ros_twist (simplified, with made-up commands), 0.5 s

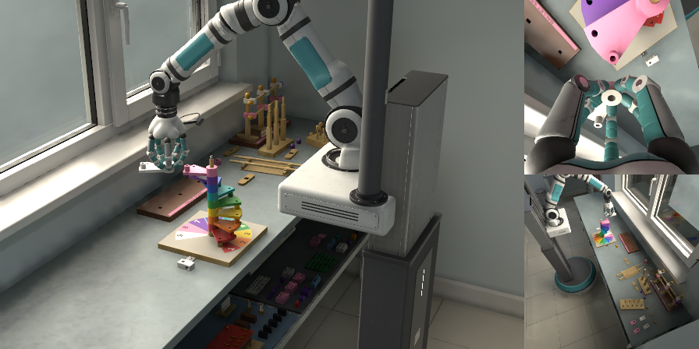R 598 46 988, 0 1 -100, 4 100 1, 25, tips 0 -20 146, 20 -7 146, 12 16 146, -13 17 146, -20 -7 146. Base. Camera -567 1715 1865, 42 -81 -41, -89 -46 0

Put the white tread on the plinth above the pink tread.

twist: {linear: {x: -0.148, y: -0.094, z: 0.127}, angular: {x: 0.00, y: -0.01, z: 0.48}}
gripper: {position: 0.010}
thumb: {thumb_x: 0.000, thumb_y: 0.000, thumb_z: 0.000}
index: {index_x: 0.000, index_y: 0.000, index_z: 0.000}
middle: {middle_x: 0.000, middle_y: 0.000, middle_z: 0.000}
ring: {ring_x: 0.000, ring_y: 0.000, ring_z: 0.000}
little: {little_x: 0.000, little_y: 0.000, little_z: 0.000}
cmd_vel: {linear: {x: 0.000, y: 0.000}, angular: {z: 0.000}}
